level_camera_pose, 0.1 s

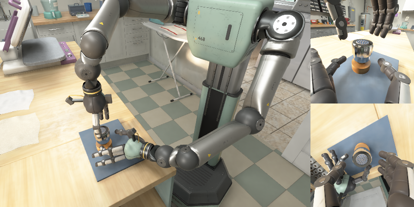R -203 489 533, 0 100 1, -15 -1 99, 81, tips 0 -51 145, 23 48 147, 0 49 147, -23 48 147. L -166 554 517, -90 11 42, 42 1 91, 79, tips 0 49 145, 23 -103 129, 0 -48 147, -23 -102 129. Base. Camera 619, 1 59 81, 100 -1 0
R449622383500600501485499599081t500500500i500500500m500500500r500500500 L458639379410511542542501591079t500500500i500500500m500500500r500500500 B500500500

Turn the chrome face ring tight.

R449614383500600501485499599080t500501500i500501500 L466636376410511542543501590080t500501500
